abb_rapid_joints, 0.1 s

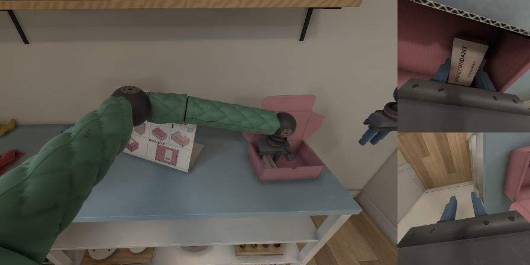R joints 121 88 -119 107 89 -84 17, 646 -664 147, 14 0 -99, -3 100 0, 34. L joints 90 -3 -101 88 82 -79 94, 681 -316 20, 14 0 -99, -3 100 0, 56. Torso joints 605. Base. Head -2 35. Camera 150 -12 561, 81 -2 -58, -3 -100 -1
T_ROB_R: MoveAbsJ [121.5,88.1,-119.3,107.0,88.7,-83.8,17.0], vmax, fine, tool0;
T_ROB_R: g_MoveTo 33.7;
T_ROB_L: MoveAbsJ [90.2,-2.7,-101.1,87.7,81.8,-78.8,93.9], vmax, fine, tool0;
T_ROB_L: g_MoveTo 55.5;
Set_torso [605.4];
Set_base [0.0,0.0,0.0];
Set_head [-1.9,35.0];

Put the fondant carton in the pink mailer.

T_ROB_L: MoveAbsJ [90.1,-2.6,-101.1,87.7,81.7,-78.7,93.9], vmax, fine, tool0;
T_ROB_L: g_MoveTo 70.5;
